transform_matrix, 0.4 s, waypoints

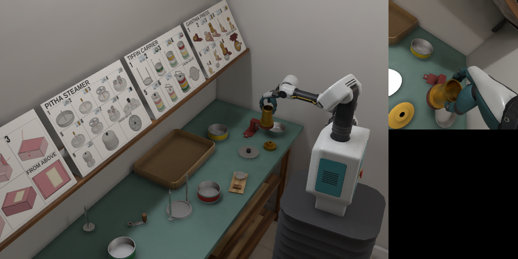R 451 -629 178, 0 0 -100, 95 -31 -1, 51, tips 13 14 124, 23 80 126, 6 80 125, -10 42 56, -22 41 52. Base. Camera -123 1372 1457, 38 -73 -57, -89 -46 0
matrix: 0.308 0.951 -0.004 0.451 0.951 -0.308 0.005 -0.629 0.003 -0.005 -1.000 0.178; gripper: 0.051; thumb: 0.013 0.014 0.124; index: 0.023 0.080 0.126; middle: 0.006 0.080 0.125; ring: -0.010 0.042 0.056; little: -0.022 0.041 0.052
base: 0.000 0.000 0.000

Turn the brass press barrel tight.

matrix: 0.873 0.487 0.003 0.450 0.487 -0.873 -0.001 -0.628 0.002 0.002 -1.000 0.178; gripper: 0.036; thumb: 0.018 0.036 0.120; index: 0.022 0.068 0.124; middle: 0.006 0.068 0.123; ring: -0.010 0.042 0.057; little: -0.021 0.040 0.052
